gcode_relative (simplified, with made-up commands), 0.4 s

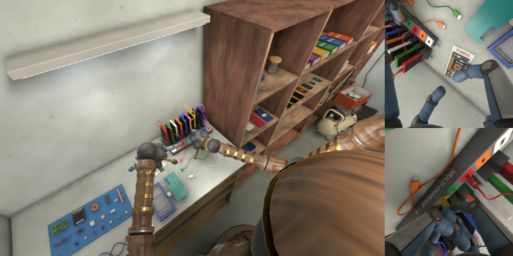R 792 -77 62, 83 -6 -56, 56 -5 83, 0, tips 0 33 116, 10 6 176, 1 -8 151, -9 6 176. L 707 222 190, 45 -21 -87, -88 8 -47, 30, tips 0 25 163, 146 0 158, 0 -24 163, -146 0 158. Base. Camera 138 368 1020, 55 -38 -74, -59 -81 -3

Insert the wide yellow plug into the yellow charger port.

T1 G91 G1 X-0.6 Y-0.1 Z-0.1
T1 M100 (index) 0.8 -1.2 0.6
T1 M100 (ring) -0.3 -1.0 -0.1
T2 G91 G1 X0.0 Y0.0 Z0.0 A0.0 B0.0 C0.0 S29.7
